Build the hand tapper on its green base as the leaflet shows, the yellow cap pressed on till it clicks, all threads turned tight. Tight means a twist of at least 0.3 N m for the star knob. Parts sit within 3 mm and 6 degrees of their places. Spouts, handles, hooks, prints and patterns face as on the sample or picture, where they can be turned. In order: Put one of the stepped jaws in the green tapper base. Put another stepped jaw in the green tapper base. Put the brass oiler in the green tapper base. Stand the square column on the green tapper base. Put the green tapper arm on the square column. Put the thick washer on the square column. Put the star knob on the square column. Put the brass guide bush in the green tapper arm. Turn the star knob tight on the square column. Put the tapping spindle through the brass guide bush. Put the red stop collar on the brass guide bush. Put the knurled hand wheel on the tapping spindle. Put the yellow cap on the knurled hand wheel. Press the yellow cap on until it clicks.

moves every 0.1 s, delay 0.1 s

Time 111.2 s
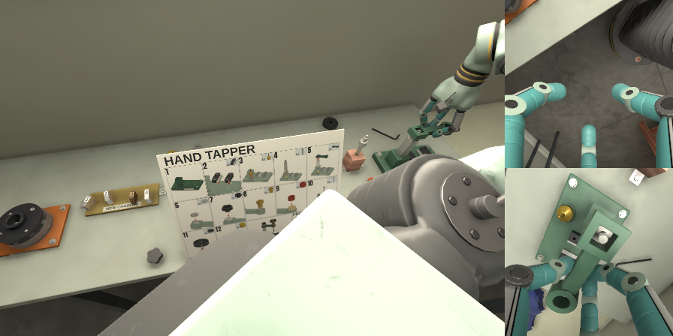C554 R629621378502600497482503598010t500474646i505504646m495504646e622562309 L389583253500600500598500519059t500537646i532482647m467481647e371524184 E458554

R500506498
R500505498500500501500
R500503498500500502500
R500501498
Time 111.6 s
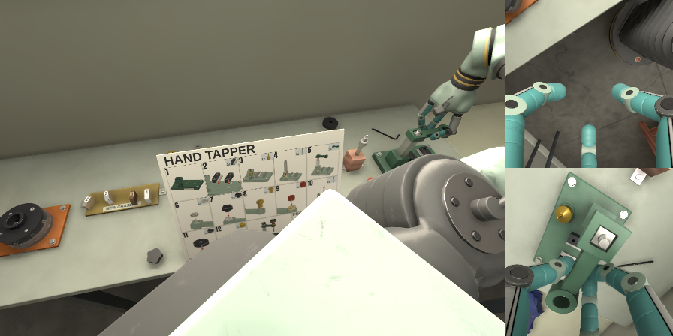C554 R629623378501600497482503598010t500474646i505504646m495504646e622563309 L389583253500600500598500519059t500537646i532482647m467481647e371524184 E458554

hold
hold
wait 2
Rt500510496i488493492m512493492
Rt500501500i499500500m501500500
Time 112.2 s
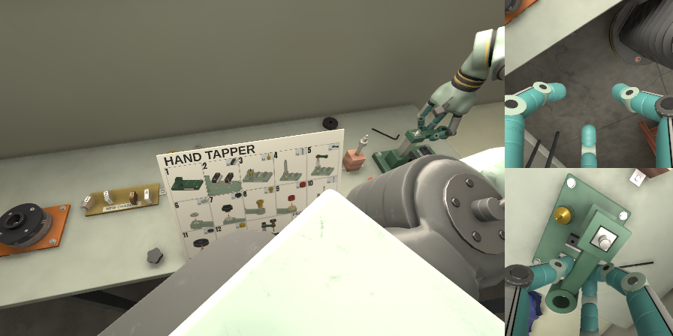C554 R629624378500600497482503598011t500473646i505504646m494504646e622563309 L388583253500600500598500519059t500537646i532482647m467481647e371524184 E458554

Rt500499500i501501500m499501500
R500499499t500498500i502501500m498501500
Rt500497499i503501499m497501499
Rt500492500i510505500m490505500
R500498498t500485500i524512500m478512500
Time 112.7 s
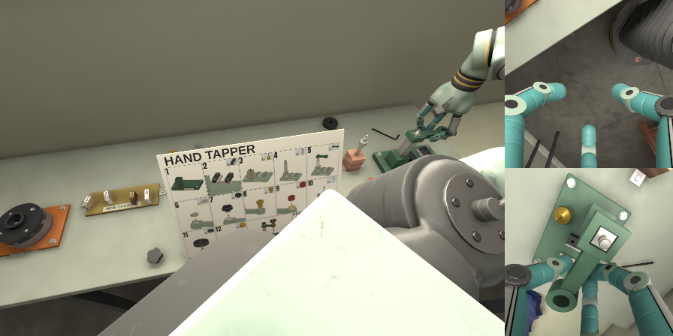C554 R630624378500600497482503598018t500470646i508506646m491506646e622563309 L389583253500600500598500519059t500537646i532482647m467481647e371524185 E458554

Rt500489500i521511500
Rt500496500i515507500m486507500
Rt500503500
Rt500506500
